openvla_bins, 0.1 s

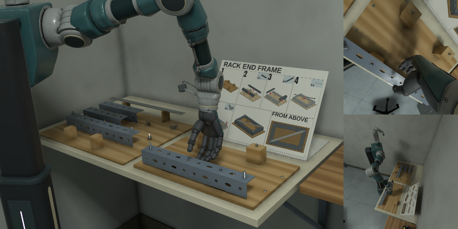R 73 117 1306, -41 87 -29, 49 47 73, 53, tips 15 13 125, 21 80 126, 5 81 125, -12 81 122, -27 83 109. Base. Camera 633, -7 -94 -34

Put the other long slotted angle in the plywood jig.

126 112 125 136 130 120 140 128 128 128 128 128 128 128 128 128 128 128 128 128 128 128 128 128 128
